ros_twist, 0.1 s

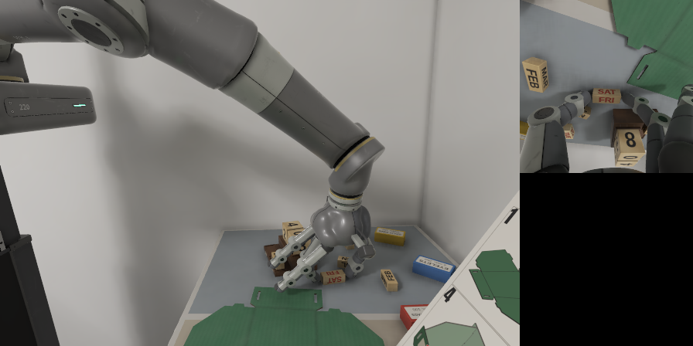R 664 101 27, -8 23 -97, -97 -25 2, 56, tips 0 -40 176, 30 123 158, 0 39 180, -30 126 155. Base. Camera 582 -465 392, -11 96 -24, 99 10 -6

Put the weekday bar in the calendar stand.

twist: {linear: {x: -0.001, y: -0.012, z: 0.045}, angular: {x: 0.52, y: 0.18, z: 0.00}}
gripper: {position: 0.062}
thumb: {thumb_x: 0.000, thumb_y: 0.000, thumb_z: 0.000}
index: {index_x: 0.000, index_y: 0.000, index_z: 0.000}
middle: {middle_x: 0.000, middle_y: 0.000, middle_z: 0.000}
ring: {ring_x: 0.000, ring_y: 0.000, ring_z: 0.000}
cmd_vel: {linear: {x: 0.000, y: 0.000}, angular: {z: 0.00}}
